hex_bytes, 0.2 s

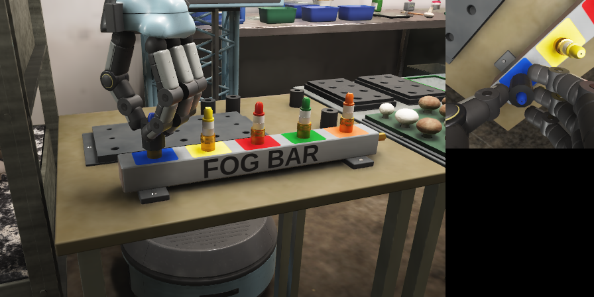R -98 185 548, 0 100 0, 89 0 -46, 27, tips 0 -24 176, 30 18 177, 0 26 178, -30 18 177. Camera 293, 0 39 92, 100 0 0

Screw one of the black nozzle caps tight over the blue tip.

7FA8067FF8017FDC90EC98007F380380080080080080C7FF800800800
